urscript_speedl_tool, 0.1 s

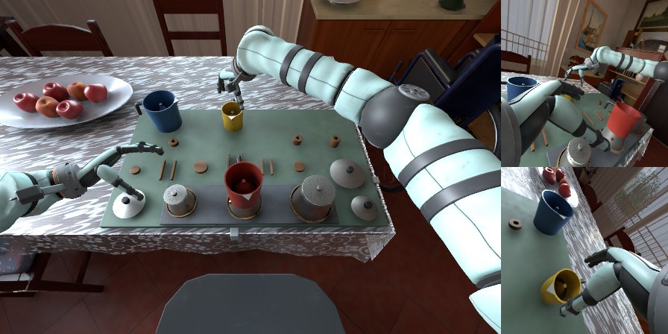R -56 428 498, 0 100 -1, -65 1 76, 81, tips 13 -9 103, 18 89 104, 3 89 105. L -203 372 215, 92 38 -14, -20 14 -97, 81, tips 13 11 103, 18 -90 104, 3 -90 105. Head 0 49. Camera 1318, 0 85 52, 100 0 0

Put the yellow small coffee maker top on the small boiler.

speedl(in_tool([0.003, -0.002, 0.012, 0.00, 0.00, 0.00]), a=5) # right
rq_move(0) # right
set_thumb([0.000, 0.000, 0.000]) # right
set_index([0.000, 0.000, 0.000]) # right
set_middle([0.000, 0.000, 0.000]) # right
speedl(in_tool([-0.207, 0.037, -0.062, 0.36, 0.30, -0.37]), a=5) # left
rq_move(0) # left
set_thumb([0.000, 0.000, 0.000]) # left
set_index([0.000, 0.000, 0.000]) # left
set_middle([0.000, 0.000, 0.000]) # left
set_head([0.00, 0.00])
